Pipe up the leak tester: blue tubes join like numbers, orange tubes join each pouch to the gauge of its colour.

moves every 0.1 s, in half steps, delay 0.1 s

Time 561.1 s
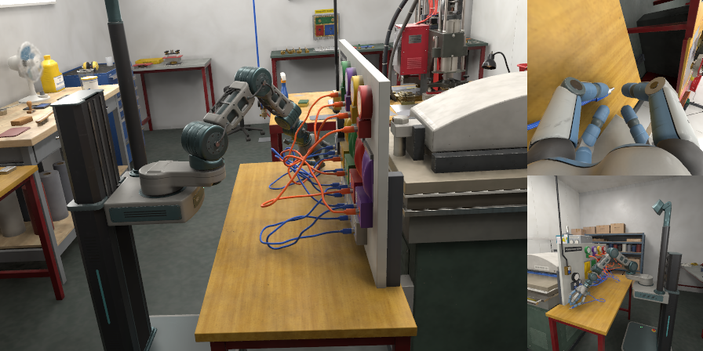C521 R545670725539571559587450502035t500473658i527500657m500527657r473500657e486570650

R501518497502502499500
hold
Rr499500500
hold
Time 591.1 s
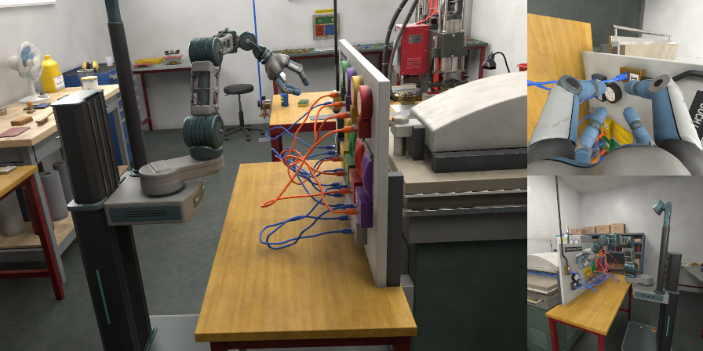C521 R526588714572569498546449427046t500468658i533500657m500533658r468500657e447545662

R406456506e429486520
R414460506i499500500m500499500e418490526
R423464503e408494529
R430468503e408498529
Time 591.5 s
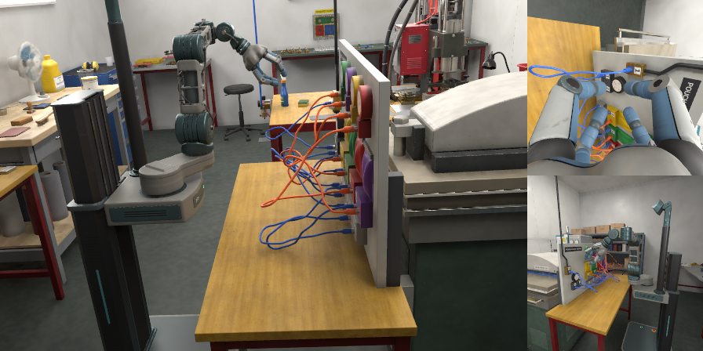C521 R506578715572569498546449427045t500468658i532500657m500532658r468500657e432542664

R444474501e424500526
R462480499e443500520
R479488500e464500513
R490496501
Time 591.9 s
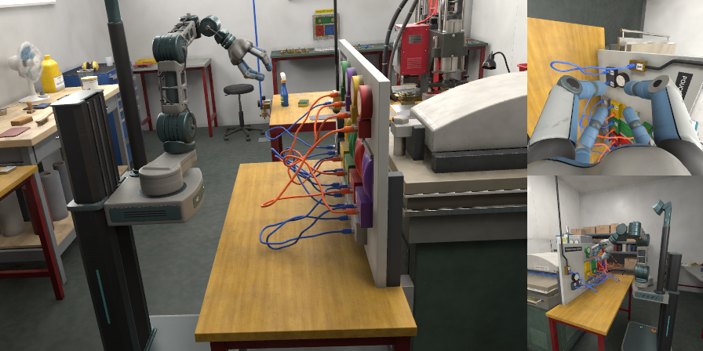C521 R494573715572569497546449427045t500468658i532500657m500532658r468500657e416542669

hold
hold
hold
hold
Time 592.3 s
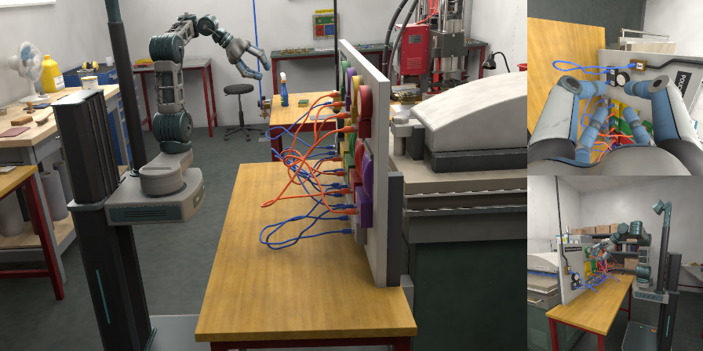C521 R493572715572569497546449427045t500468658i532500657m500532658r468500657e414541670

hold
hold
hold
hold
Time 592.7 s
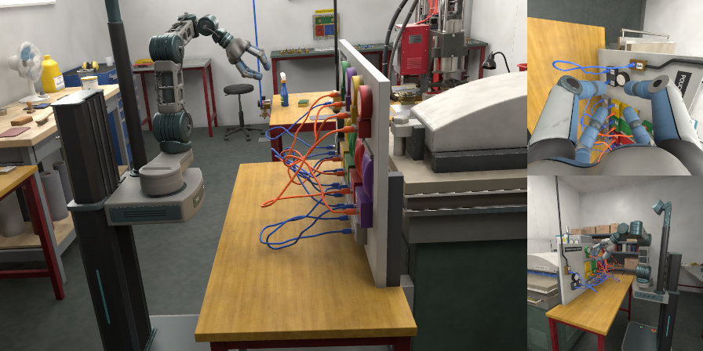C521 R493572715572569497546449427045t500468658i532500657m500532658r468500657e414541670

hold
hold
hold
hold
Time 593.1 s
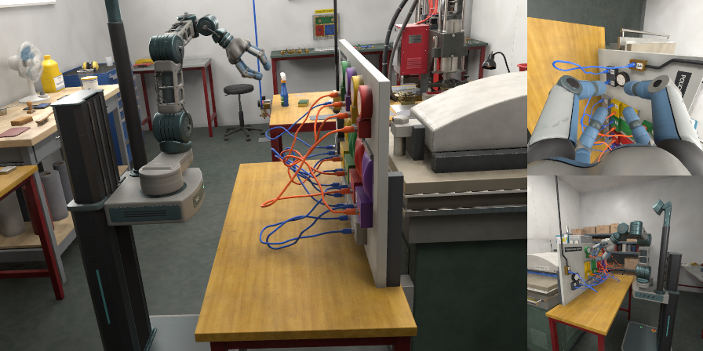C521 R493572715572569497546449427045t500468658i532500657m500532658r468500657e414541670

done
